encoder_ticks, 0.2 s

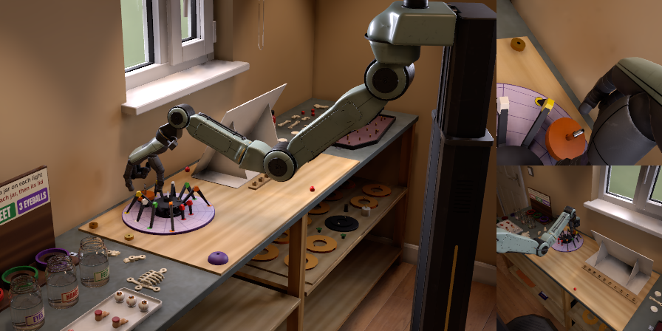R joints 16 40 73 9 -78 -16, 795 -151 83, -1 -1 -100, 100 1 -1, 45, tips 19 12 149, 19 100 150, 8 52 87, -13 48 78. Torso joints 548. Base. Camera 281 1857 979, 9 -92 -37, -100 -10 1
2228,2499,2884,2155,1163,1866,45,19,12,149,19,100,150,8,52,87,-13,48,78,548,0,0,2048

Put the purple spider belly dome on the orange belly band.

2228,2509,2897,2154,1140,1870,45,19,12,149,19,100,150,8,52,89,-13,48,79,548,0,0,2048
